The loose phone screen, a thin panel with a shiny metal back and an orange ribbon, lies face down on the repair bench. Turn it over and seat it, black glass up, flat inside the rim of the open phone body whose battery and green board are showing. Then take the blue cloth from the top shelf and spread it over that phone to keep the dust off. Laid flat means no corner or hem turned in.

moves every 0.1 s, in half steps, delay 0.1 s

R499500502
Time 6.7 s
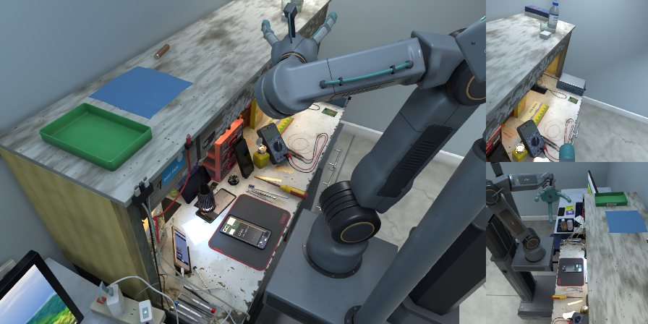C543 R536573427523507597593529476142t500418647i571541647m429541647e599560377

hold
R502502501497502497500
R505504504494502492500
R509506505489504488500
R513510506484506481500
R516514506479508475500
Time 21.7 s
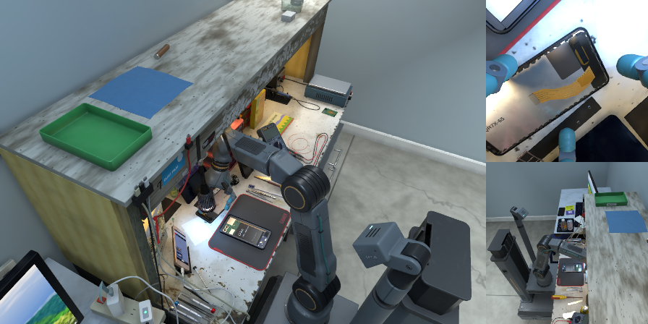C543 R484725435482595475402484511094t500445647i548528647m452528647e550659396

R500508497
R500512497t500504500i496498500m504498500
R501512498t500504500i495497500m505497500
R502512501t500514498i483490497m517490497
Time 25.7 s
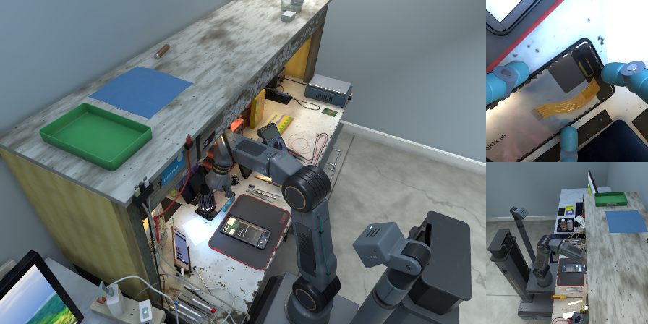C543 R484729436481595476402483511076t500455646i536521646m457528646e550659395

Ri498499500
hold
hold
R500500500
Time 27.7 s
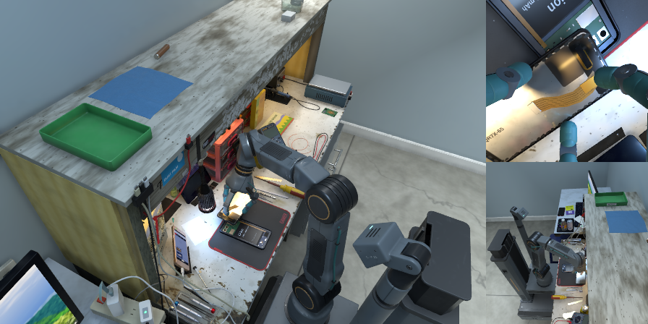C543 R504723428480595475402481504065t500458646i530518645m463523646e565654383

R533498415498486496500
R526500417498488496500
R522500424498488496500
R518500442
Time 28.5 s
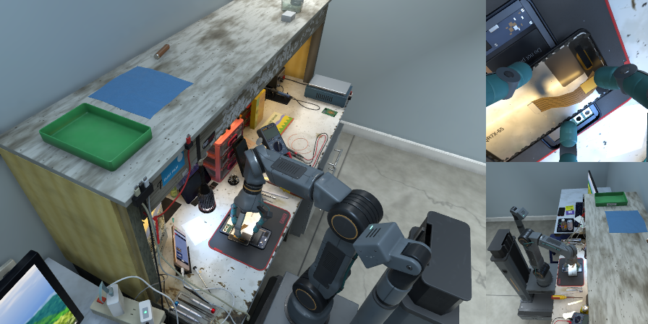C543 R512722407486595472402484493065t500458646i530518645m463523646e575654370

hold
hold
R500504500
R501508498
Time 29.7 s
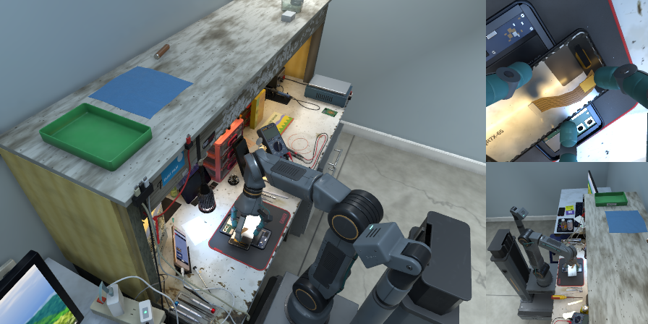C543 R512725407487595472402484493065t500458646i530518645m463523646e575654370

R498498499t500499500i504502501m500498500
Rt500493500i511506501m495501500
R498496496t500489500i516509501m491503500
R498494496t500489501m491504500
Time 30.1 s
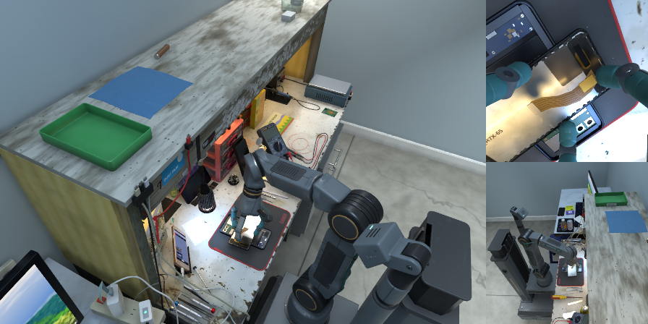C543 R512725406487595472402484493066t500457646i532518645m462523646e575654370

Rt500492500
R500492500t500495500i503502500
R502490507t500497500m499501500
R509488521t500501500
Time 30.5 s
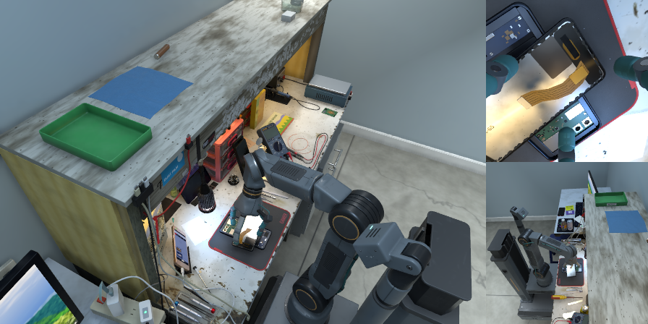C543 R512725406487595472402484493091t500445646i546526646m454526646e576654370

R514490536
R523494551
R528498560
R526500556
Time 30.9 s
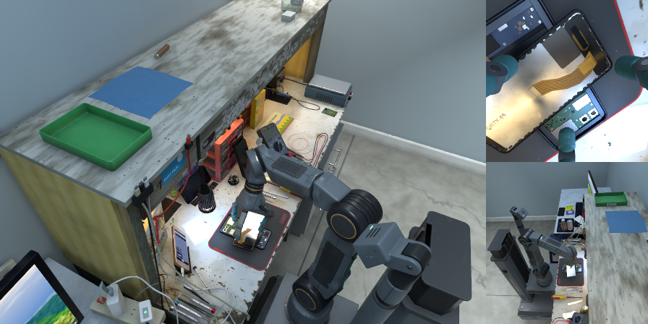C543 R513723410487595471402484493092t500445646i546527646m453527647e575654371

R523500548
R513500532
hold
hold
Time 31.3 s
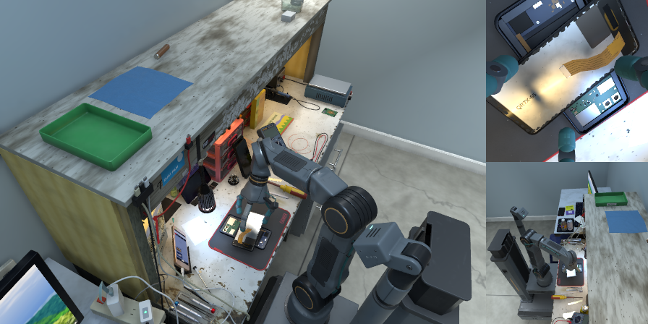C543 R517723418487595471402484493092t500446646i546527646m453527647e572654373

hold
hold
hold
hold
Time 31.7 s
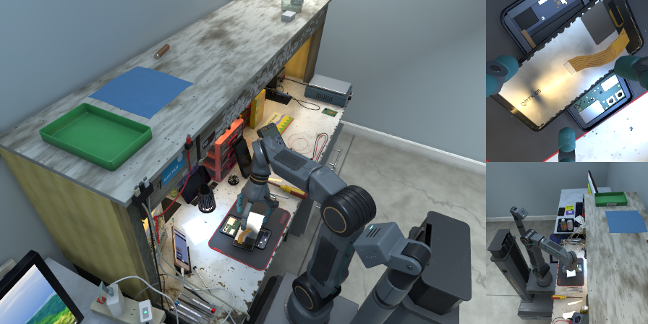C543 R517723418487595471402484493092t500446646i546527646m453527647e572654374

R504500501500496500500
R507502504500492500500
R513506506500486500500
R513510506500484500500
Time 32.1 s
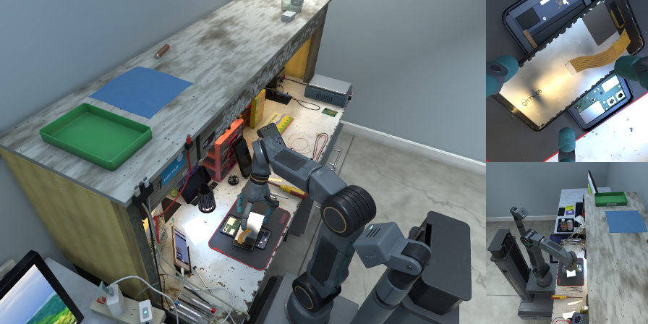C543 R518723419487595471402484491092t500446646i546527646m453527647e572654374

R512514505
R507518504501492498500
R503518503
R502514501
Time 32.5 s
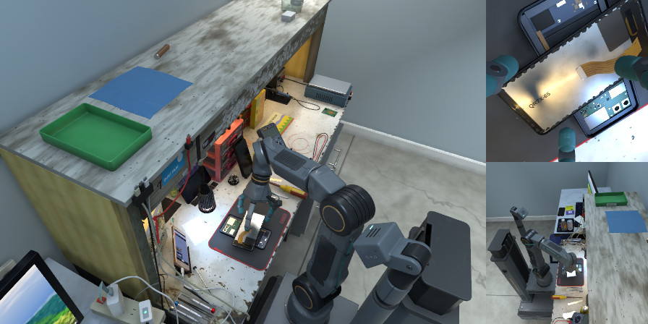C543 R520725419489595471403484484092t500446646i546527646m453527647e571654374

hold
R500504503
hold
hold
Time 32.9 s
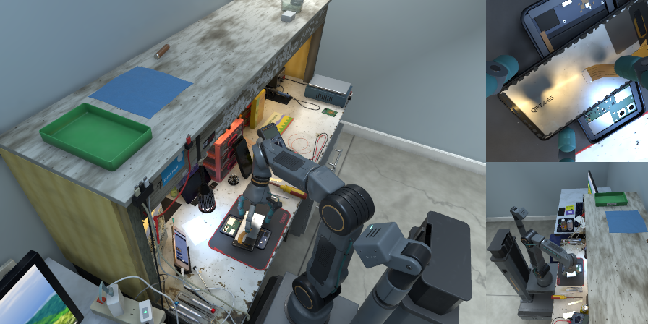C543 R520727419490595471403485483092t500446646i546527646m453527647e571654375

R500500500
hold
Rt500505500i495497500m505498500
hold
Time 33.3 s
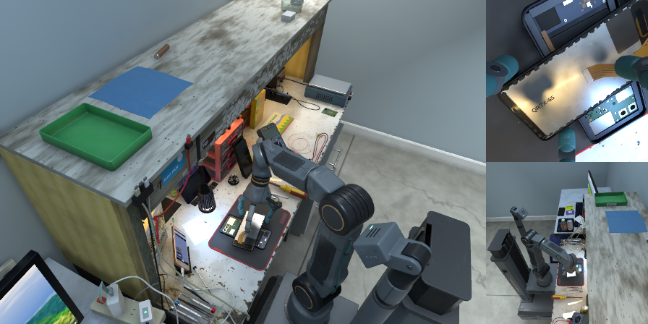C543 R520727420490595471403485484092t500446646i546527646m453527647e571654375

Rt500505500m504497500
Rt500501500m502499500
Rt500502500i498499500m502498500
Rt500503500i498499500m503497500
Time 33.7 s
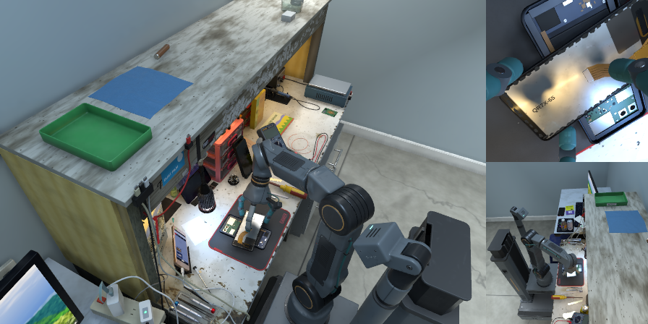C543 R520727420490595471403485484083t500449646i542524646m456526647e571654375

hold
Ri498499500m503497500
hold
Rm503497500
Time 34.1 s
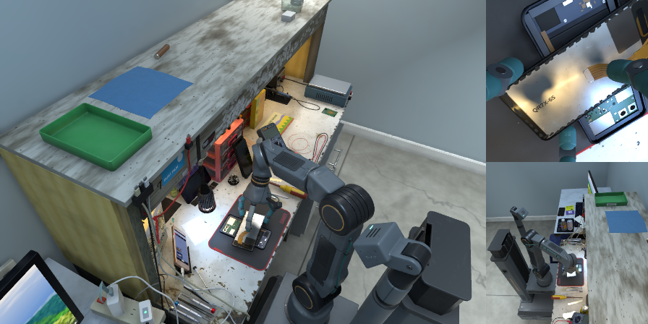C543 R520727420490595471403485484081t500450647i540523646m457526647e571654375

hold
R500498500
R500496500
R500492500
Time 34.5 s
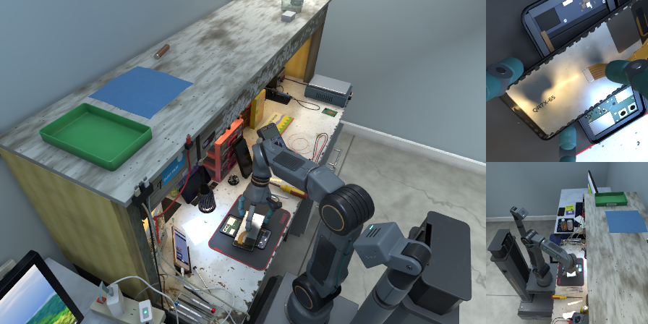C543 R520727420490595471403485484081t500450647i539523646m457525647e571654375

R498484499
R498474499
R497462495
R498452490
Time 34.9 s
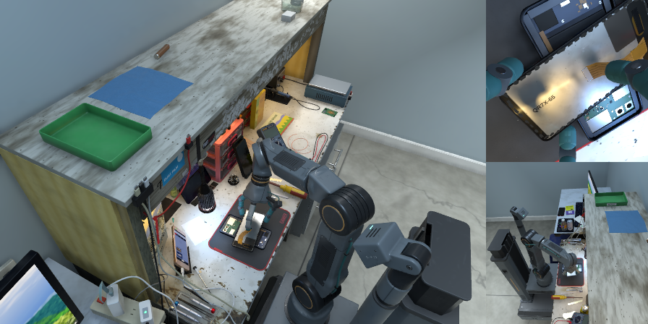C543 R520726419490595471403485484081t500450647i539523646m457525647e571654375

R494444485
R494440479
R491438474
R490438468
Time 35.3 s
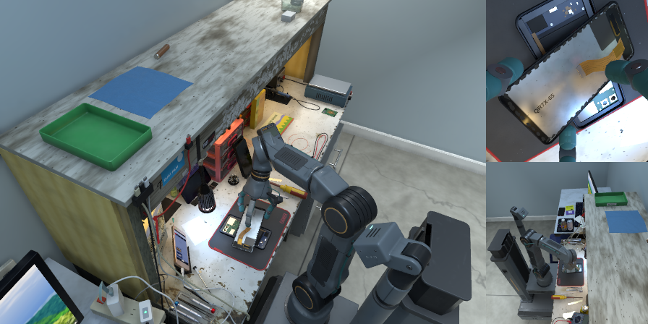C543 R519718417490595471403485484081t500450647i539523646m457525647e572654373

R487442463
R485444459
R483448455
R483452452
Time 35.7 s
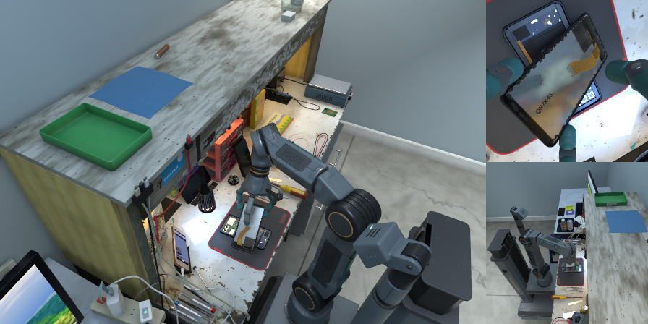C543 R517709412490595471403485483081t500450647i539523646m457525647e574654371

R483454449
R483456449
R484454450
R483454452
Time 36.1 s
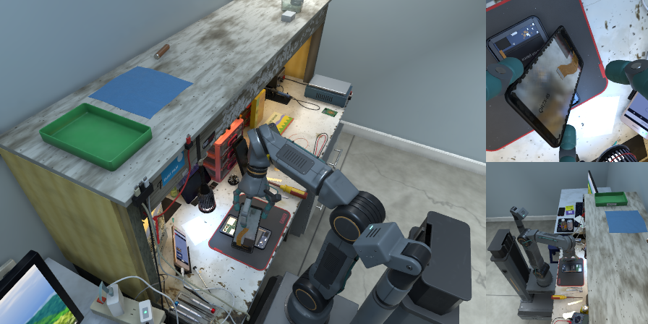C543 R514702405490595471403485484081t500450647i539523646m457525647e577654369

R485456456499504502500
R490460463500510500500
R498468472501520498500
R504476483504530495500
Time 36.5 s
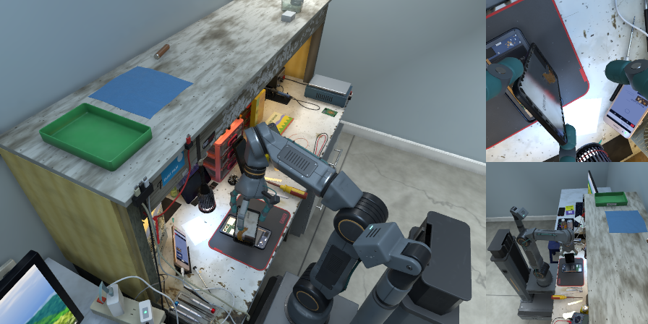C543 R512696398490595472402485484081t500450647i539523646m457525647e579654368

R511484491505540494500
R515490497506546492500
R517494501506550492500
R519496503506552492500
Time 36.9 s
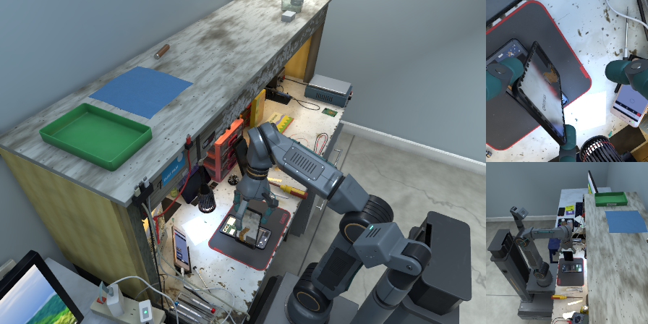C543 R513692395487596476401488503081t500450647i539523646m457525647e582654366

R517496504508552494500
R517496504508552494500
R517496504509552492500
R517498504508552491500
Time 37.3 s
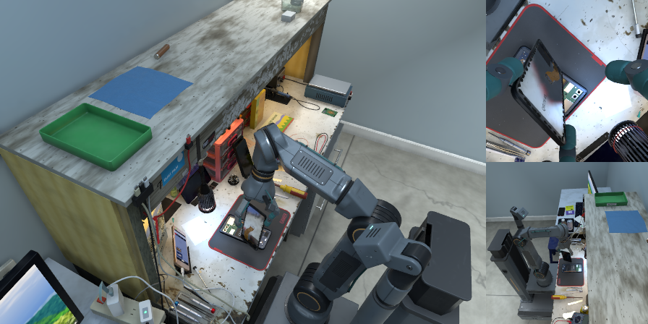C543 R516692396485598484405491529081t500450647i539523646m457525647e586655363

R520498504508552491500
R522498505506552492500
R525500508505552491500
R526500509503552490500
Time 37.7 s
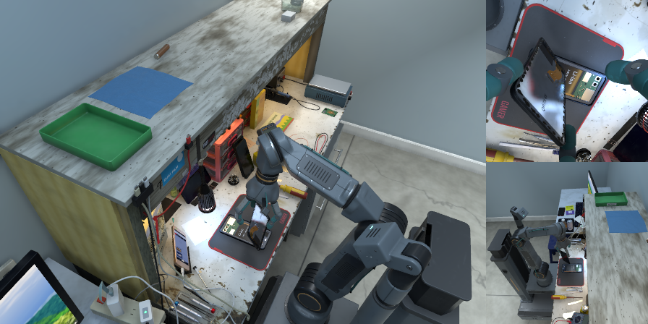C543 R518691397486599491414493551081t500450647i539523646m457525647e590656362

R529502512501552490500
R531502510501552490500
R531504513501554490500
R532504511501554490500
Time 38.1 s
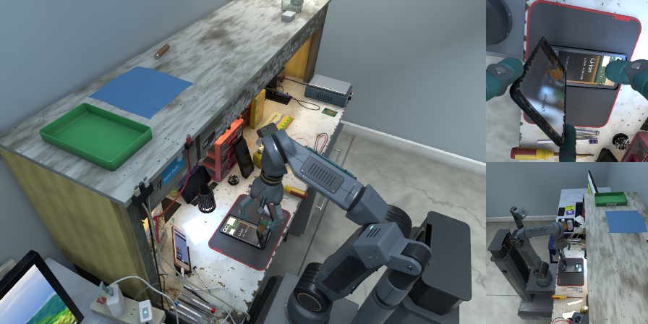C543 R523692398490599496434496575081t500450647i539523646m457525647e592656361

R532504514499554489500m502496500
R534504513499552489500
R534504513499552489500
R532504511501550490500
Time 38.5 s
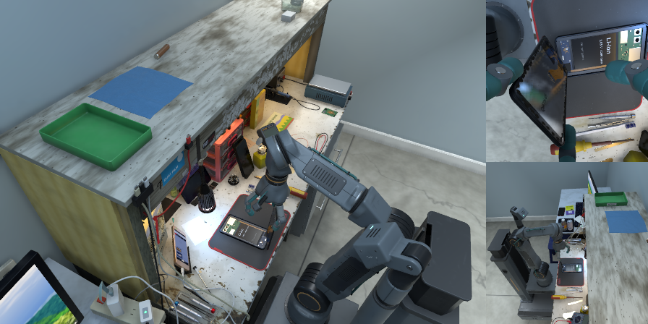C543 R529693400495600498458499591081t500450647i539523646m457525647e592657359

R529508512501546490500
R525510511501540490500
R516516509501530493500
R510520506
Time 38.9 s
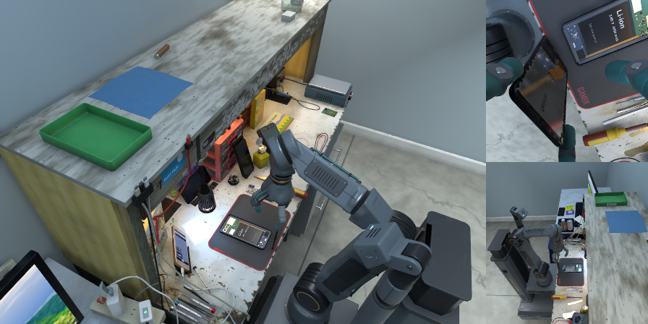C543 R533694402500600499482501598081t500450647i539523646m457525647e593657358

R500522506501510498500
R491522508502504501500
R477516512500502506500
R463510516502500510500
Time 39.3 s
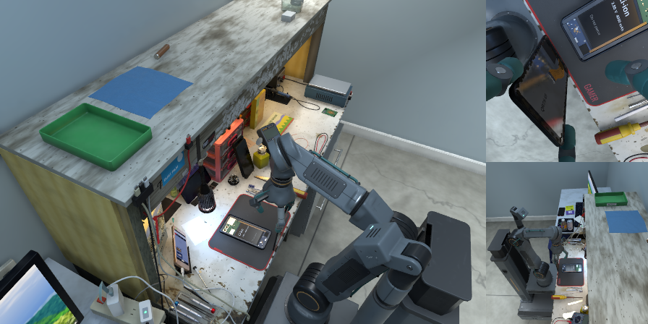C543 R535696402501600500490500599081t500450647i539523646m457525647e593657357

R452504523505500512500
R444502526507500516500
R440502528509500518500
R440504528509500521500
